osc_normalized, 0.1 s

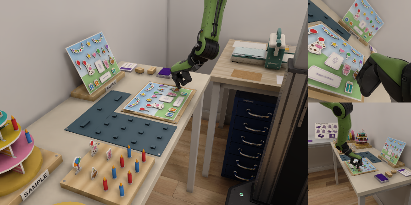R -14 -520 29, -17 -1 -98, -19 -98 5, 0, tips 21 44 80, 17 48 125, 6 43 75, -10 40 66. Base. Camera 917 -229 522, -79 -35 -51, -40 92 -1

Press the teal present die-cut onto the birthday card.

[0.025, 0.059, -0.015, 0.001, 0.025, 0.002, 1.00, 0.000, 0.000, 0.000, 0.000, 0.000, 0.000, 0.000, 0.000, 0.000, 0.000, 0.000, 0.000, 0.000, 0.000, 0.000]
